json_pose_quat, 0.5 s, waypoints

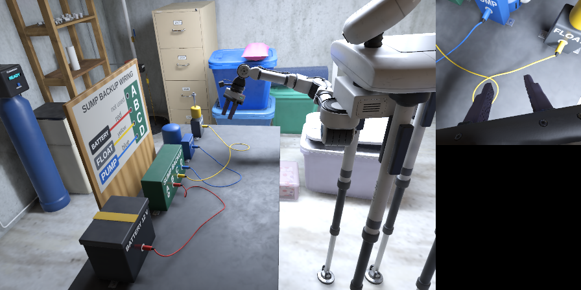R 647 -362 148, 40 24 -88, 51 -86 0, 50. Base. Camera 618 986 776, 5 -86 -51, -100 -2 -7
{"arm": {"position": [0.647, -0.362, 0.148], "rotation": [0.063, -0.936, -0.256, -0.232], "gripper": 0.050}, "base": [0.000, 0.000, 0.000]}

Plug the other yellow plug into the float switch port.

{"done": true}
